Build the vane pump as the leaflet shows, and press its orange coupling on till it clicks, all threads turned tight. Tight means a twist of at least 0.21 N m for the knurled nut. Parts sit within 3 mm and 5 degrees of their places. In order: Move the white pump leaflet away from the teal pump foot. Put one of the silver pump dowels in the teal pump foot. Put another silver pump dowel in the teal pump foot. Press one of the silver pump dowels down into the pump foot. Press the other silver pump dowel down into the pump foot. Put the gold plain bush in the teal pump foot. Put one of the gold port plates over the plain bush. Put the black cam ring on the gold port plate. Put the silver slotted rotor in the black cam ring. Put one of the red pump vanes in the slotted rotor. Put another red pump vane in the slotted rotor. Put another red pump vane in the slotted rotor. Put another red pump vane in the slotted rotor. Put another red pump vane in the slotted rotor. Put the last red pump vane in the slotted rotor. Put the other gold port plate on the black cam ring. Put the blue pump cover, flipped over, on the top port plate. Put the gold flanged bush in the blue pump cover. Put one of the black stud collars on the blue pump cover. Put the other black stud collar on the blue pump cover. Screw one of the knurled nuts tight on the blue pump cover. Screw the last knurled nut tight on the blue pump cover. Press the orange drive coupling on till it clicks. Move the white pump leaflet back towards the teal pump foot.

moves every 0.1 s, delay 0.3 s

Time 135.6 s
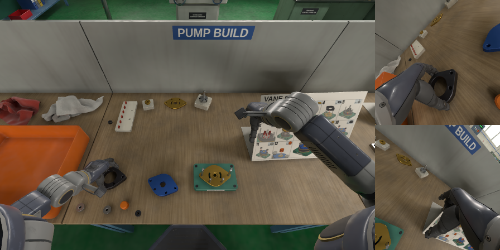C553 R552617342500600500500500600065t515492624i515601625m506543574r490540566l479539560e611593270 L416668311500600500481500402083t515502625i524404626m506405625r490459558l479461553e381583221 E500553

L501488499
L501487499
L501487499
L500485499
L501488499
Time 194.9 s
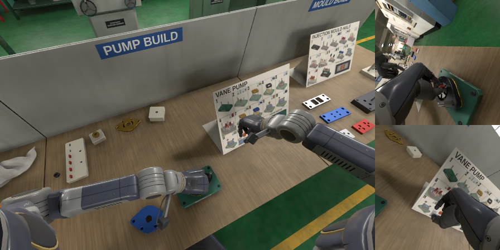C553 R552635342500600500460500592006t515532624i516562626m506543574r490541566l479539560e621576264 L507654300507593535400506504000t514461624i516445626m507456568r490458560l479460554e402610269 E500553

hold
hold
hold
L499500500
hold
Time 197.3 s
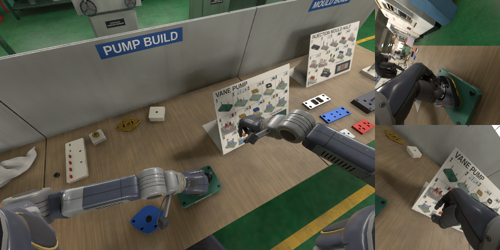C553 R552635342500600500460500592006t515532624i516562626m506543574r490541566l479539560e621576264 L507656301507593535400506504005t515467624i515439626m506456573r490460566l479462559e402610269 E500553

L499484499
L499472499
L500462499
L497454500
L490448502500499500500
L475456505501497499500e485487501
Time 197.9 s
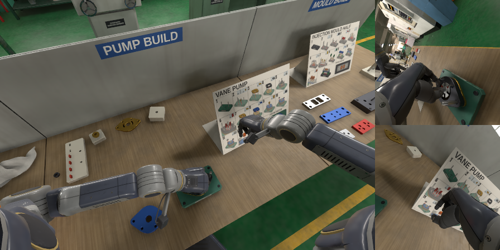C553 R552635342500600500460500592006t515532624i516562626m506543574r490541566l479539560e621576264 L506649301507593535400506504005t515467624i515439626m506457574r490460566l478461559e401609271 E500553

L456475510501495499500e464479477
L443493513500494500500e453471456
L439505514500494500500e455466445
L439510514500494499500
L439512514500493500500
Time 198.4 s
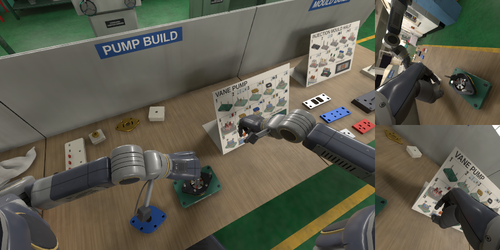C553 R552635341500600500460500592006t515532624i516562626m506543574r490541566l479539560e620576264 L495626303506593536400507499005t515467624i515439626m506457574r490460566l478461559e394602271 E500553

L440511515500493500500
L440511515500494500500e491475457
L440511515500494500500
L440511514501493499500
L440511514501494500500
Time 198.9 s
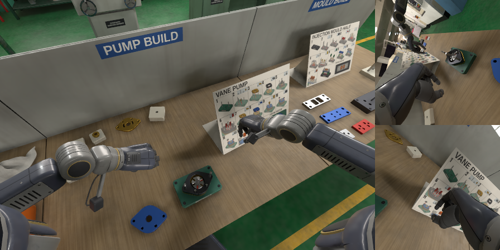C553 R552635342500600500460500592006t515532624i516562626m506543574r490541566l479539560e621576264 L462631311503593537401508487005t515467624i515439626m506457574r490460566l478461559e376582241 E500553

L440510514500494500500
L441510514500494500500e504506492
L441511515501494500500e503506498
L440511515501494500500e502507503
L440511514500493500500e501507507
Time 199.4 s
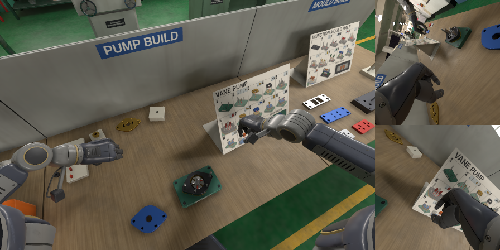C553 R552635342500600500460500592006t515532624i516562626m506543574r490541566l479539560e621576264 L431637318499593538403509476005t515467624i515439626m506457574r490460566l478461559e379581224 E500553

L441511514500493500500e499506513
L441510514500494500500e497503518
L442510514500494500500e497503522
L443510514500494501500e497502525
L450511511500494501500e498502525
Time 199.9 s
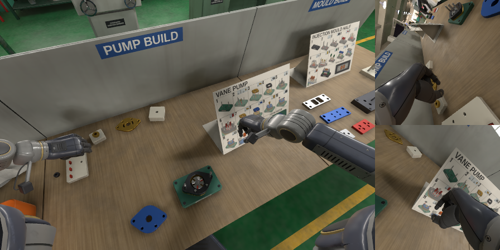C553 R552635342500600500460500592006t515532624i516562626m506543574r490541566l479539560e621576264 L394643327496592538408511463005t515467624i515439626m506457574r490460566l478461559e380584227 E500553

L461513509500495500500e499503525
L474516506501497500500e501505520
L487517502501498501500
L496513499500499501500
hold
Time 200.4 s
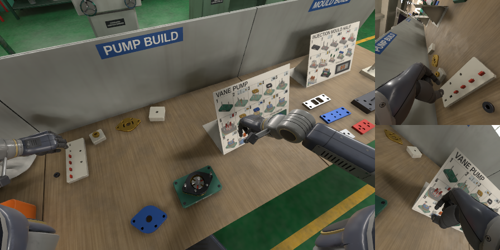C553 R552635342500600500460500592006t515532624i516562626m506543574r490541566l479539560e621576264 L366650334493592537412512454005t515467624i515439626m506457574r490460566l478461559e378586240 E500553

hold
hold
hold
hold
hold
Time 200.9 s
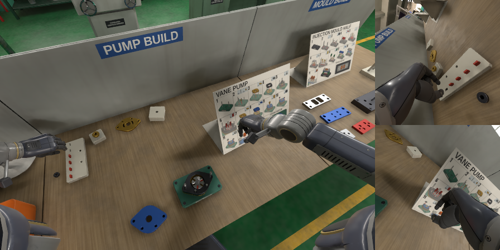C553 R552635342500600500460500592006t515532624i516562626m506543574r490541566l479539560e621576264 L362655334492592538412511453005t515467624i515439626m506457574r490460566l478461559e379588243 E500553

L501499499
hold
L501499499
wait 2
L504506499
L508513498
L508516498
L506516498500501500500
L504515498
